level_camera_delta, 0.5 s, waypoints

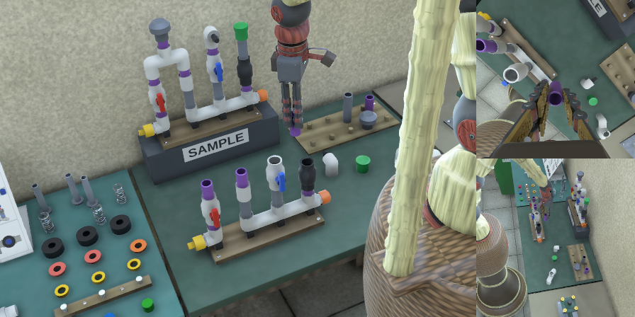R 66 797 1073, 1 100 1, 30 -1 95, 24. Base. Camera 1087, -6 65 76, 100 9 0

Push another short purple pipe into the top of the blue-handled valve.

R447488421499500500476 B500500500
